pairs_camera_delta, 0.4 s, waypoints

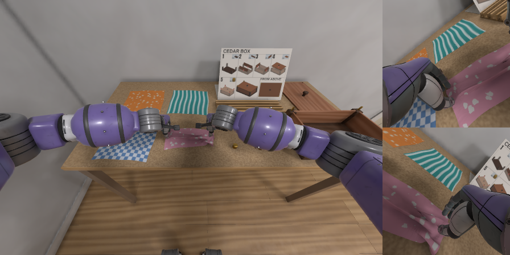R 89 18 618, 0 65 76, -1 -76 65, 23, tips 15 28 124, 21 65 125, 4 66 125, -13 66 122. L -115 25 610, 0 65 76, 1 76 -64, 23, tips 15 -28 124, 21 -66 125, 4 -65 125, -12 -66 122. Base. Head 0 49. Camera 524, 0 -66 -75

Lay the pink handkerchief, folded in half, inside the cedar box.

R: position x=-1 y=-4 z=-1 rotation rx=+0.0 ry=+0.0 rz=+0.0 grip=-6 thumb thumb_x=+0 thumb_y=+5 thumb_z=+0 index index_x=+0 index_y=-4 index_z=+0 middle middle_x=+0 middle_y=-5 middle_z=+0 ring ring_x=+0 ring_y=-6 ring_z=+0 | L: position x=+1 y=-4 z=-1 grip=-7 thumb thumb_x=+0 thumb_y=-5 thumb_z=+0 index index_x=+0 index_y=+5 index_z=+0 middle middle_x=+0 middle_y=+5 middle_z=+0 ring ring_x=+0 ring_y=+5 ring_z=+0 | base forward=+0 left=+0 turn_left=+0.0 | head pan=+0.1 tilt=+0.0
